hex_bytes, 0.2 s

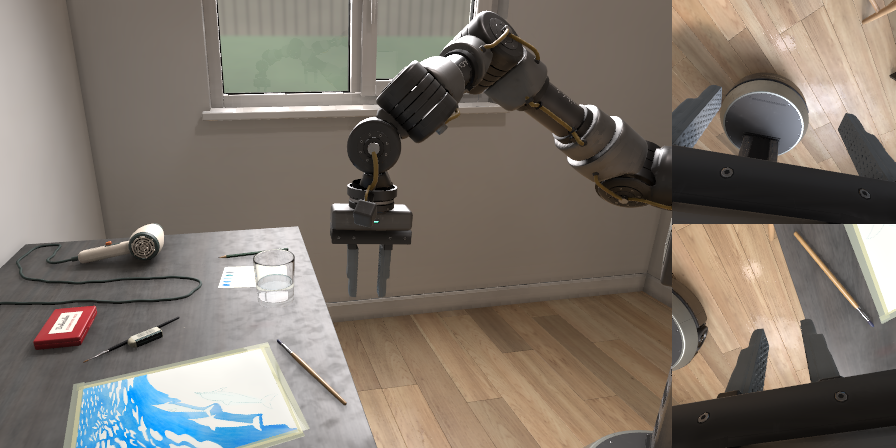R 46 333 652, -3 100 -7, -100 -4 -6, 32. L 507 256 375, 0 100 0, -83 0 56, 110. Camera 472, 0 34 94, 100 0 0

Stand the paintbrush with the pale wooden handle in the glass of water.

88D8D78F182485B5D5B68800800800800800800000
